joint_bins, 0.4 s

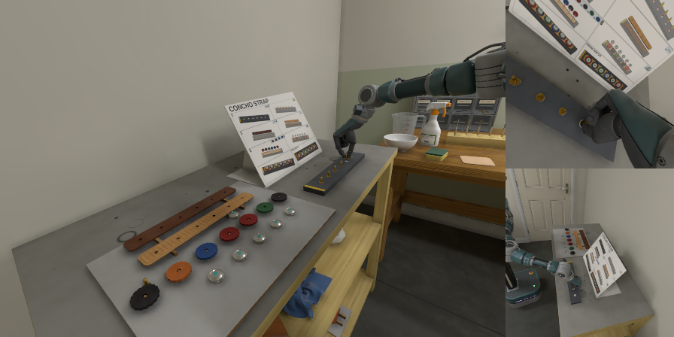R joints 59 92 -73 59 110 -53 -26, 392 -700 41, -17 4 -99, 96 -21 -17, 0, tips 16 38 124, 16 55 125, 6 44 66, -10 42 59, -22 40 53. Torso joints 655. Base. Camera 283 194 352, 47 -80 -37, -88 -47 -9

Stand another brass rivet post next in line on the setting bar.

127 128 127 127 130 129 127 0 128 128 128 128 128 128 128 128 128 128 128 128 128 128 128 128 128 128 128
